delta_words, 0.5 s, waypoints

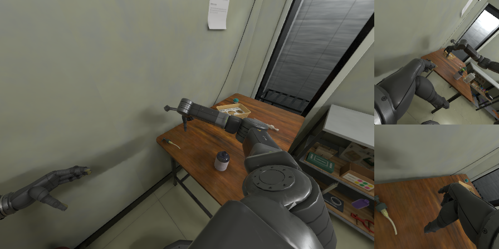R 7 504 633, 4 100 5, 16 -6 99, 71, tips 15 -12 123, 16 105 124, 6 42 77, -10 40 66, -21 39 59. L -362 427 192, 95 31 2, 0 5 -100, 96, tips 15 12 123, 21 -106 124, 4 -106 126, -12 -107 122, -28 -104 102. Base. Head -42 38. Camera 674, 1 63 78, 100 -1 0

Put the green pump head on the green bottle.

R left 24 down 16 near 2 tipnear 1 cw 5 close 26t500520502i499483501m500501498r500500500l500500500 L right 0t500500501i500499500m500500500r500500500l500499500 B500500500
